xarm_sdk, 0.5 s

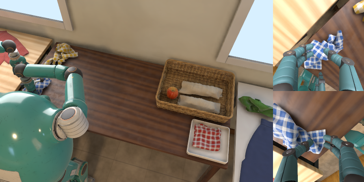R 290 209 843, 0 0 -100, -73 -68 0, 26, tips 0 -22 145, 12 21 147, -12 21 146. L 399 341 880, 0 0 -100, 71 -71 0, 27, tips 0 22 146, 12 -21 147, -12 -21 147. Base. Camera -327 -607 2050, 56 16 -81, 29 -96 2
right.set_servo_cartesian([290.2, 208.6, 843.1, -179.8, 0.0, -46.8])
right.set_gripper_position(178)
right.move_thumb(0.0, -22.4, 145.4)
right.move_index(11.5, 20.9, 146.6)
right.move_middle(-11.5, 21.2, 146.4)
left.set_servo_cartesian([399.1, 340.7, 880.4, 179.9, 0.1, 45.0])
left.set_gripper_position(179)
left.move_thumb(0.0, 22.4, 145.7)
left.move_index(11.5, -21.5, 146.9)
left.move_middle(-11.5, -21.0, 146.8)
base.move(0.0, 0.0, 0.0)

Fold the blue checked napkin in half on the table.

right.set_servo_cartesian([287.5, 209.0, 835.9, -179.8, 0.0, -46.8])
right.set_gripper_position(176)
right.move_thumb(0.0, -22.6, 145.7)
right.move_index(11.5, 20.8, 146.6)
right.move_middle(-11.5, 21.1, 146.4)
left.set_servo_cartesian([384.8, 333.7, 856.8, 179.9, 0.1, 26.6])
left.set_gripper_position(178)
left.move_thumb(0.0, 22.4, 145.3)
left.move_index(11.5, -21.7, 146.7)
left.move_middle(-11.5, -21.4, 146.6)
base.move(0.0, -0.1, 0.0)
